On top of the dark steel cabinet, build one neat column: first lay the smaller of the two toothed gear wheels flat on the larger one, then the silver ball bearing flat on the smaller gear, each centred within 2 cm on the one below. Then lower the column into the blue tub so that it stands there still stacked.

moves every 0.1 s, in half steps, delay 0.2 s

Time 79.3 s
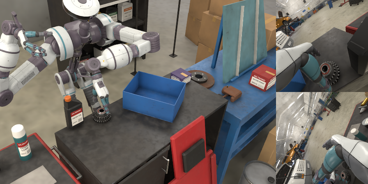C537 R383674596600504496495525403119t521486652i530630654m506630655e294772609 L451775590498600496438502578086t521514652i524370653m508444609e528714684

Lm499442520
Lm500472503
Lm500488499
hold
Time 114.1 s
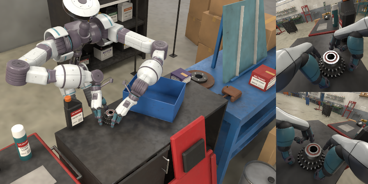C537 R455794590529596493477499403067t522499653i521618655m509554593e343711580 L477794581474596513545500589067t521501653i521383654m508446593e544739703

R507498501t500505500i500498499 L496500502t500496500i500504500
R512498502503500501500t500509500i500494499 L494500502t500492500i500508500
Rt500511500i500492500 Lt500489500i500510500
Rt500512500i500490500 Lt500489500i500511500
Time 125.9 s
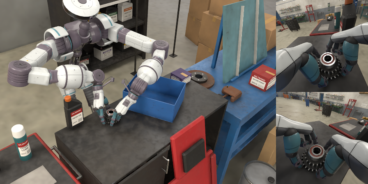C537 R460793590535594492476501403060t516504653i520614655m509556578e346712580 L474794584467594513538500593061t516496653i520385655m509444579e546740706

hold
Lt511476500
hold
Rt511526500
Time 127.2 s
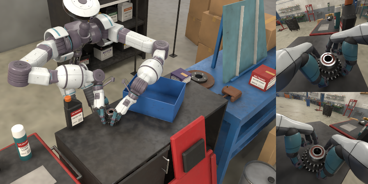C537 R461792590534594492477500403060t513504652i519614654m509556578e346712580 L474792584467593514539500592061t518497653i519386654m509444578e546740706

R506480500e504482500 L488482503
R506480500e505484502 L488482503
R508482499 L488484503
R506486500 L489486505
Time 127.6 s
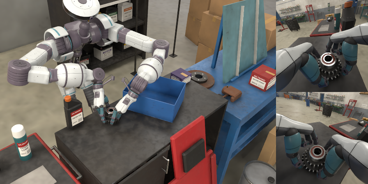C537 R461790590534594492477500403060t513504652i519614654m509556578e346710580 L474790584467593514539500592061t518497653i519386654m509444578e546739706

Lt512474500i502524501
Rt512527500
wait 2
R506482500 L488484503
R506470500 L488472503e498478496
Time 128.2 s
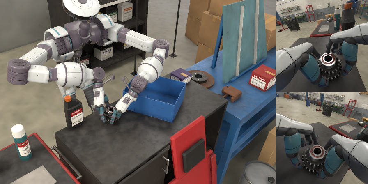C537 R461789590534594492477500403060t513504652i519614654m509556578e345710580 L474789584467593514539500592061t518497653i519386654m509444578e547738706

R506456500t508526500i504474500 L488458503
R506446500 L488448503
R508436499 L488436503
R508426499 L488426503
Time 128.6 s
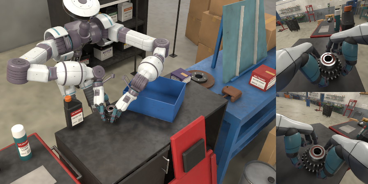C537 R461785590534594492477500403060t513504652i519614654m509556578e344707581 L474785584467593514539500592061t518497653i519386654m509444578e547735706

R508416499499500498500e491462510 L489418505e498454496
R509408501e493458509 L489410505e498448496
R513404505e503456512 L495408509e498450501
R522408510e515456509 L501410513e500456504
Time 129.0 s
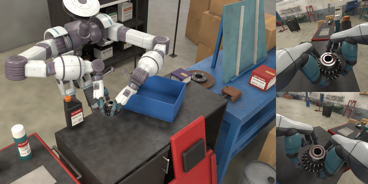C537 R461771590534594493477501403060t512504652i519614654m509556578e341701583 L474771584467593514539500592062t519497653i519386654m509444578e547727706

R537416517e534452510 L517416519e504460516
R550424522 L530426526t512474500
R563436532 L544440534500502500500t503475500i504525501
R572452537 L552454541
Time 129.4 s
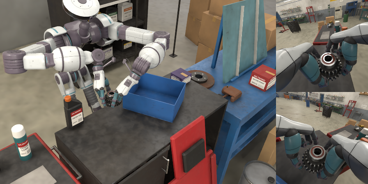C537 R463757592534594493477501403060t511504652i519614654m509556578e344695584 L477757586467593513539500592062t519497653i519386655m509444578e547721708

R578468541497502499500 L558470545e522494543
R580480542e599466509 L560482546t507475500e522498547
R581488544e598470511 L563488547501504502500e521504545
R580488542499500498500e595472515 L563490547e519506546
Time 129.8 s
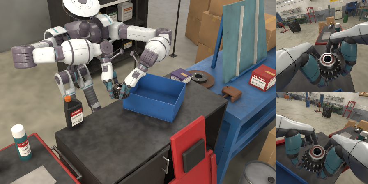C537 R475749599534594492476500403061t513504652i519613654m509556578e358688585 L488749593468594513538500592061t515497653i519386655m509444578e551719716

R580490542 L561494548t507475500e518508544
R580490542 L561492548e517504547
R580490542 L561492548
R580492542498500496500 L560494546500506500500
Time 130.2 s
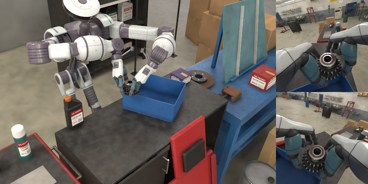C537 R492748608533594491475500403061t513504652i519613654m509556578e382682588 L505748602467594513539501592061t514497653i519386655m509444578e557721729

R580492542 L560494546
R580492542 L560494546e511504537
R580494542499500498500 L561496548503504501500e510502539
R580498542 L561500548e509504537
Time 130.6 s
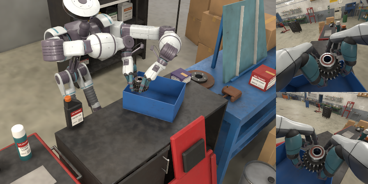C537 R506748617534594491474500404061t513504652i519613654m509556578e399681593 L520748610467594513540501592061t514497653i519386655m509444578e560723738

R577510540 L558512545e508512536
R572524537 L553526543500506500500e508518536
R562542530 L543544536e507524532
R553556523 L532556530
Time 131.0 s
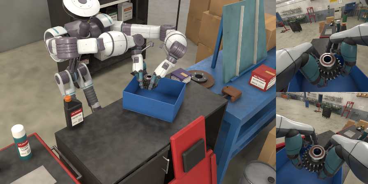C537 R520751626533594491473500404061t513504652i519613654m509556578e415682599 L534751619467593514540500592061t514496653i519385655m509444578e562726745

R537566515 L517568521
R525572507 L505574513
R513576501e523536499 L494578507e500534506
R507576497 L489576505e500530504
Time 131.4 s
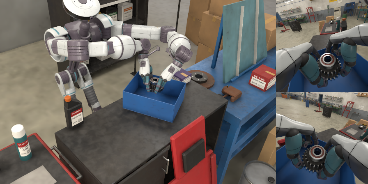C537 R529763631533594491473500404061t513504652i519613654m509556578e426690601 L542763624467593514540500591061t514497653i519386655m509444578e562733750

R506570498 L486572504e499528503
R506564498 L484568504e499530503
R506554498 L486556504
R506542498 L487546505
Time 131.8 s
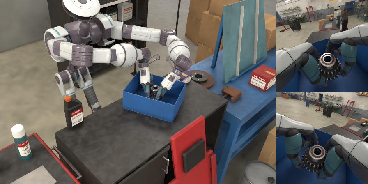C537 R529780631534594491473500404061t513504652i519613654m509556578e429697601 L543779624468594514541500591061t514497653i519385655m509444578e562739751

R507528497 L486530504
R507516497 L486518504
R506504498 L486506504
hold
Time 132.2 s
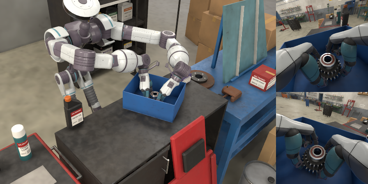C537 R529789631534594491473500404061t513504652i519613654m509556578e431702600 L543789624468594514541500591061t514497653i519385655m509444578e562743751

hold
hold
R507494495 L488496503
R507498495 L488502503
R507502497 L488506503
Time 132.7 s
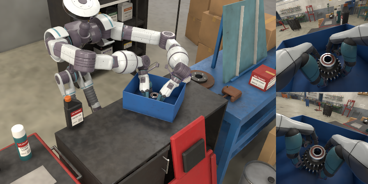C537 R529790631534594491473500404061t513504652i519613654m509556578e431702600 L543790624468594514541500591061t514496653i519385655m509444578e562743751

R507502497 L488506503
R507502497 L488504503
R507502497 L486506504
R506504498 L486506504
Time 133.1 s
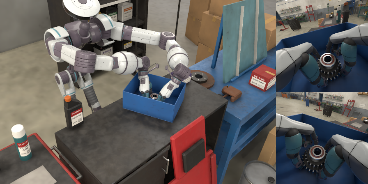C537 R529792631534594491473500404061t513504652i519613654m509556578e432704600 L543792624468594514541500591061t514496653i519385655m509444578e562744751

R507508495 L486510504
R500498500500500500500 L500498500500500500500
hold
hold
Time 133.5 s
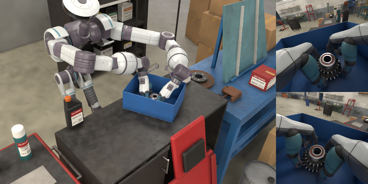C537 R529793631534594492473501404061t515504653i519613654m509556578e431704600 L543793624468594515541499591061t514496653i519385655m509444578e562744751

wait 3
Rt504515501i502486501 Lt503486501i502514501
Rt500501500i500499500 Lt500499500i500501500
Rt500499500i500501500 Lt500501500i500499500
hold
Rt501500500i501500500 Lt501500500i501500500
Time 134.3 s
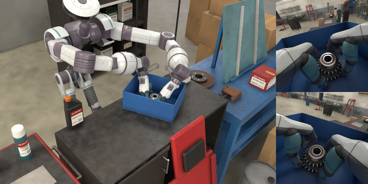C537 R529793631534594492473501404062t515502652i519614654m509556578e431704600 L543793624468594515541499591063t515498653i520385655m509444578e562745751

Rt501499500i501500500 Lt501501500i501500500
Rt501496500i500504500 Lt501504500i500496500
Rt504491500i501508500m500499506 Lt505508501i501495501m500501506
Rt508491501i502507500m500498509 Lt507512500i502491500m500502509
Rt506489500i502508499m500499510 Lt505511499i501491498m500501510
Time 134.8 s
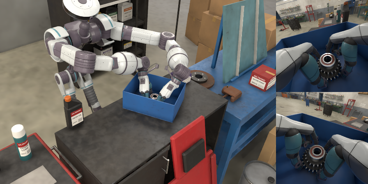C537 R529792631534594491473501404068t515499652i520618654m509556579e431704600 L543792624468594514541500591069t515501653i520381655m509444578e562745751

Rt503493499i501506499m500500507 Li501494498m500501508
Rm500500505 Lm500500505
Rm500500504 Lt501501500m500500503
Lm500500502
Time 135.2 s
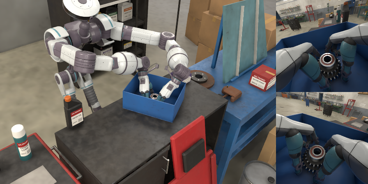C537 R529792631534594491473501404084t521487652i521629653m509554590e431704600 L543792624468594514541500591083t521513652i522373654m509446590e562745751

hold
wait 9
R500494500 L500494500
R500482500 L500482500
R500462500 L500462500
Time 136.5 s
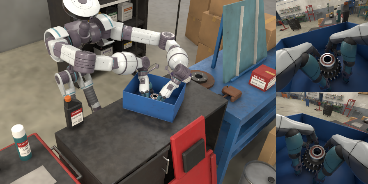C537 R529792631534594491473501404085t521486652i521628653m509554593e431704600 L543792624468594514541500591083t522514652i522375654m509446593e562745751

R501442502 L498442501
R499424503 L500422500e502462499
R496408502 L503406501e503454497
R493396503499500498500 L510396498501500502500e501454487
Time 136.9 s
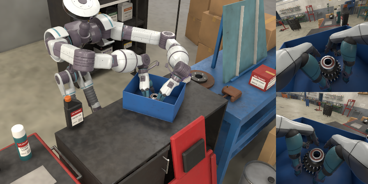C537 R529784631534594491473501404085t521486652i521628653m509554593e429698600 L542784624468594514541500591083t522514652i522375654m509446593e562740751

R483394505497498493500 L517396493503500507500e498460475
R473394507495498487500 L529394486505502513500e493460462
R456402509496498484500 L539402479507502517500e490462444
R447410513496498484500 L550408475507502517500e485466433
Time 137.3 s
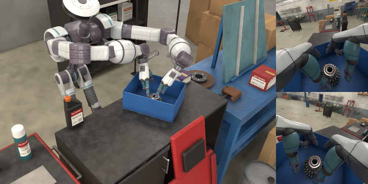C537 R528766632536593490473500404085t521486652i521628653m509554593e424690601 L544766624466593515541500591083t522514652i522375654m509446593e562734749

R437418515496498484500 L559418471507502517500e480464420
R437430515496498486500 L559432471508502514500e474464417
R442446516497500488500 L554446473506502510500
R453462513497500493500 L545462477505502507500
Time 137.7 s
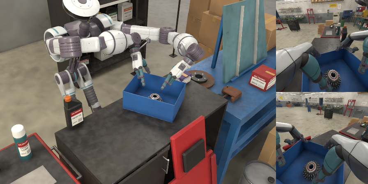C537 R518747634547588488475500403085t521486652i521628653m509554593e412680599 L553747620456588519542501591083t522514652i522375654m509446593e559726736

R467474509498500494500 L534474484502500506500
R481484506 L524486490
hold
hold
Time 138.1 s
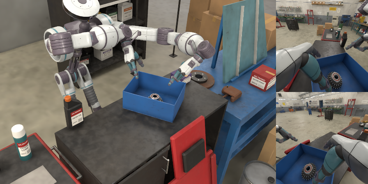C537 R507738637553584486475499403085t521486652i521628653m509554593e402675597 L562738615450584522542501591083t522514652i522375654m509446593e554721721

R500500500
hold
hold
hold
